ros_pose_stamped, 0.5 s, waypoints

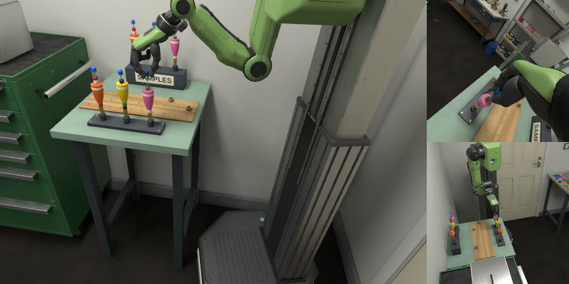R 431 -158 199, 2 -1 -100, 100 0 2, 9, tips 15 35 125, 24 58 126, 6 60 125, -10 41 61. Base. Camera 360 676 548, -14 -80 -59, -99 13 7
pose: {position: {x: 0.4310, y: -0.1584, z: 0.1994}, orientation: {x: 0.708, y: 0.706, z: 0.002, w: 0.008}}
gripper: {position: 0.0091}
thumb: {thumb_x: 0.0148, thumb_y: 0.0346, thumb_z: 0.1247}
index: {index_x: 0.0237, index_y: 0.0577, index_z: 0.1258}
middle: {middle_x: 0.0061, middle_y: 0.0596, middle_z: 0.1254}
ring: {ring_x: -0.0101, ring_y: 0.0412, ring_z: 0.0613}
base: {forward: 0.0000, left: 0.0000, turn_left: 0.000}

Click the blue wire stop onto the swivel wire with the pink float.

pose: {position: {x: 0.4314, y: -0.1584, z: 0.1991}, orientation: {x: 0.709, y: 0.705, z: 0.003, w: 0.009}}
gripper: {position: 0.0160}
thumb: {thumb_x: 0.0148, thumb_y: 0.0313, thumb_z: 0.1246}
index: {index_x: 0.0237, index_y: 0.0619, index_z: 0.1258}
middle: {middle_x: 0.0062, middle_y: 0.0622, middle_z: 0.1254}
ring: {ring_x: -0.0101, ring_y: 0.0402, ring_z: 0.0648}
